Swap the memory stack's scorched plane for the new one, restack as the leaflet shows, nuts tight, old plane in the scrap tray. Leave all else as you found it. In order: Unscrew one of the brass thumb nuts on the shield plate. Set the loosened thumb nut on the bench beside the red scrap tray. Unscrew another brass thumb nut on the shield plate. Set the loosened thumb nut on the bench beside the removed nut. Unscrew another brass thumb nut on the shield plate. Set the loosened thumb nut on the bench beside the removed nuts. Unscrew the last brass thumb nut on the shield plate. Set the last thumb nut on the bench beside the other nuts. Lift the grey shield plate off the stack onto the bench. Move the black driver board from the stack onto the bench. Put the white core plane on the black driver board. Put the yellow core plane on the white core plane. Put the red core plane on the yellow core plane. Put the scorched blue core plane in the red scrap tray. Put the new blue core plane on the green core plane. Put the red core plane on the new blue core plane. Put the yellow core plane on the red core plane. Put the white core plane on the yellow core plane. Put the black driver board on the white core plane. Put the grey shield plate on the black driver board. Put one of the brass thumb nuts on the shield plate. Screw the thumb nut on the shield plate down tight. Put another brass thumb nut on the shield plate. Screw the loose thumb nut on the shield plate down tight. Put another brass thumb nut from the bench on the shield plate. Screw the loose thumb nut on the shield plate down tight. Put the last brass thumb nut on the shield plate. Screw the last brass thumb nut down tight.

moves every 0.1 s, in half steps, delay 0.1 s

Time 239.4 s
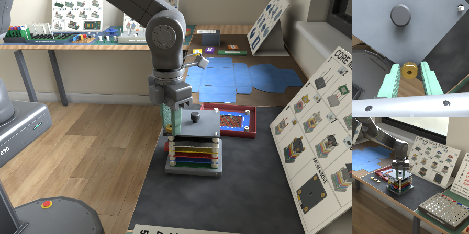C530 R490592398500600500574500433031e428469421

R498498500500382500500
R498498500502384500500
R498498500502384500500
R498498498500382500500
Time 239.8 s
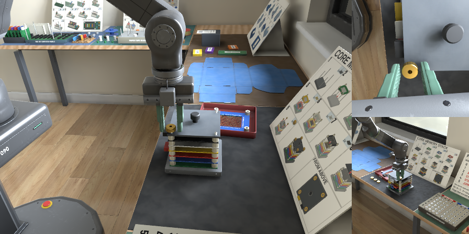C530 R490592398500600500600500504031e427469421

R498498500500382500500
R498500500500382500500
R498500500500382500500
R498498500500382500500
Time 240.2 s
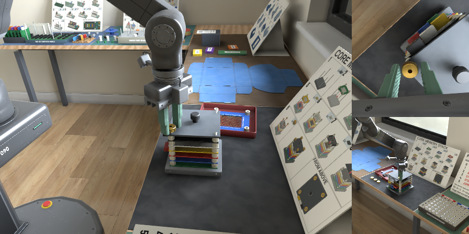C530 R490592398500600500550500587031e427469421

R500498500500382500500
R498498500500382500500
R498500500500384500500
R498498500500384500500
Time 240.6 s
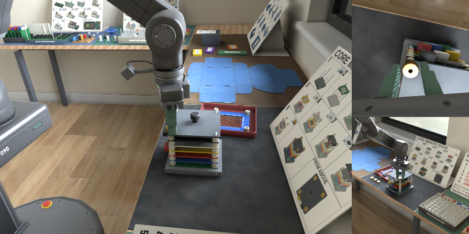C530 R490592398500600500474500597031e427469421

R498498500500382500500
R498498500502382500500
R498500498502382500500
R498500498500382498500
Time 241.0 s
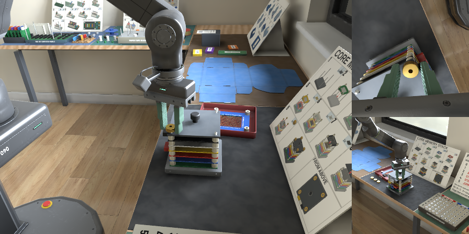C530 R490592398500600500409500541031e427469421

R498498500500382498500
R498498500500382500500
R500498500500382500500
R498498500500382500500
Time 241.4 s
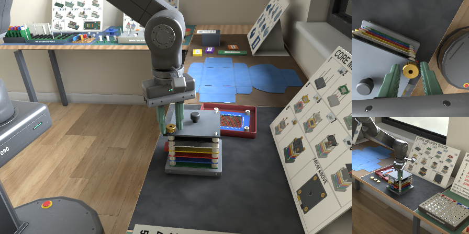C530 R490592398500600500411500455031e427469421

R498498500500390500483
R498498500500430500500
R498500500500482500500
R498500500500544498500
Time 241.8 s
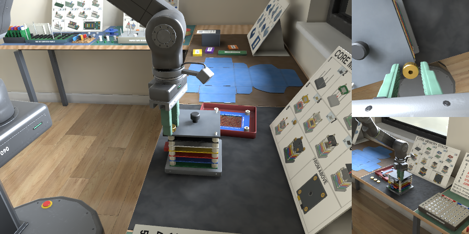C530 R490592398499600500466500406024e428469421

R498500500500594498500
R498500500500614500500
R498500500500618500500
R498500500500620500500
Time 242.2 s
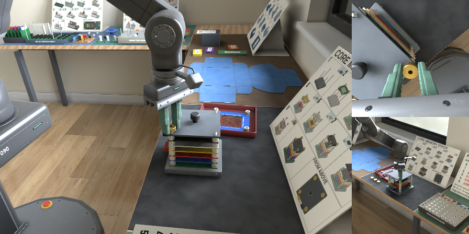C530 R490592397500600500414500449023e427469421

R500500500500618500500
R500500500500618500500
R500500500500618500500
R500500500500618500500
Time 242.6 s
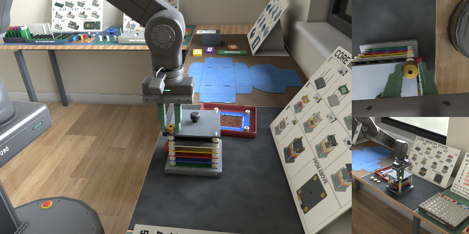C530 R490592397500600500406500535023e427469421

R500500500500620500500
R500500500500620500500
R502500500500618500500
R502500500500618500500
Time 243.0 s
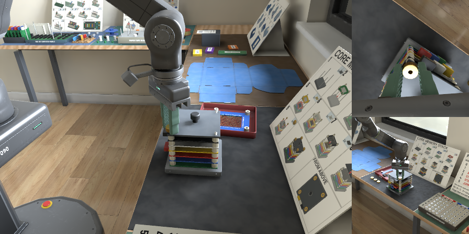C530 R490592398500600500459500591023e427469421

R502500500500618498500
R502500500500618498500
R502500500500618500500
R502500498500620500500
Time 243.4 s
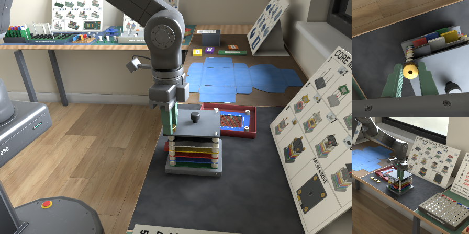C530 R490592398500600500545500589023e427469421

R502500498498620500500
R502500498498618500500
R502500498498618500500
R500500498498618500500
